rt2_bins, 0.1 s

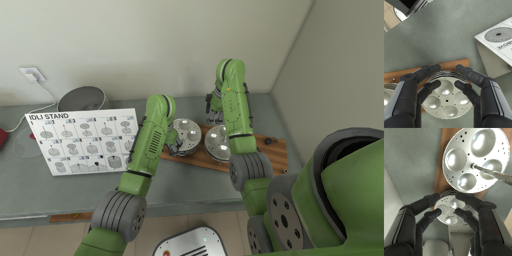R 540 -269 187, 13 10 -99, -95 29 -10, 28, tips 18 -22 147, 18 22 146, -18 22 146, -18 -22 146. L 477 -47 130, -3 3 -100, 69 72 0, 27, tips 18 22 146, 18 -22 146, -18 -22 146, -18 22 146. Base. Camera 102 -25 804, 54 -18 -82, -32 -95 0

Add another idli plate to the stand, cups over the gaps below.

0 134 131 127 125 129 142 198 128 128 128 128 128 128 128 128 128 128 128 128 128 128 128 128 128 128 199 128 128 128 128 128 128 128 128 128 128 128 128 128 128 128
